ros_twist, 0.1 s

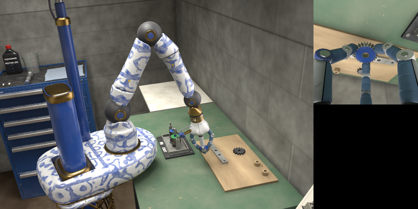R 393 -146 97, 17 -8 -98, 54 84 3, 36, tips 0 -26 146, 22 13 146, -23 14 146. Base. Camera -353 -1115 891, 43 80 -42, 86 -50 -7

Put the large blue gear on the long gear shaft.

twist: {linear: {x: -0.028, y: 0.212, z: 0.072}, angular: {x: 0.14, y: -0.03, z: 0.00}}
gripper: {position: 0.022}
thumb: {thumb_x: 0.000, thumb_y: 0.000, thumb_z: 0.000}
index: {index_x: 0.000, index_y: 0.000, index_z: 0.000}
middle: {middle_x: 0.000, middle_y: 0.000, middle_z: 0.000}
cmd_vel: {linear: {x: 0.000, y: 0.000}, angular: {z: 0.00}}
